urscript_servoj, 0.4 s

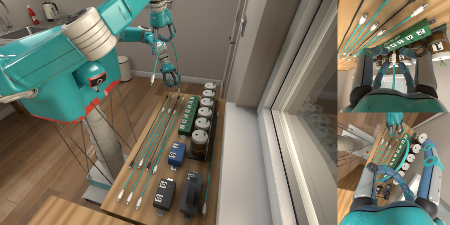R joints 115 13 -60 64 105 -91 96, 401 139 441, 5 27 -96, 96 -26 -2, 1, tips 0 -7 112, 76 0 122, 0 7 112, -85 0 118. L joints 15 75 -27 133 60 -55 -31, 395 283 146, 47 -37 -80, 5 92 -39, 37, tips 0 26 122, 25 0 121, 0 -25 121, -25 0 121. Torso joints 471. Base. Camera 628 -539 672, -24 72 -66, 96 29 -4
servoj([2.0073, 0.2189, -1.0473, 1.1234, 1.8354, -1.5924, 1.6833]) # right
rq_move(254) # right
set_thumb([0.000, -0.007, 0.112]) # right
set_index([0.076, 0.000, 0.122]) # right
set_middle([0.000, 0.007, 0.112]) # right
set_ring([-0.085, 0.000, 0.118]) # right
servoj([0.2635, 1.3032, -0.4758, 2.3282, 1.0409, -0.9633, -0.5336]) # left
rq_move(180) # left
set_thumb([0.000, 0.026, 0.122]) # left
set_index([0.025, 0.000, 0.121]) # left
set_middle([0.000, -0.025, 0.121]) # left
set_ring([-0.025, 0.000, 0.121]) # left
set_torso([0.471])
set_base([0.000, 0.000, 0.0000])

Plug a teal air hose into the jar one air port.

rq_move(255) # right
set_thumb([0.000, 0.000, 0.106]) # right
set_middle([0.000, -0.005, 0.103]) # right
servoj([0.4065, 1.1448, -0.5778, 2.2348, 0.9624, -1.0628, -0.5204]) # left
rq_move(183) # left
set_thumb([0.000, 0.027, 0.123]) # left
set_index([0.027, 0.000, 0.123]) # left
set_middle([0.000, -0.027, 0.123]) # left
set_ring([-0.027, 0.000, 0.123]) # left
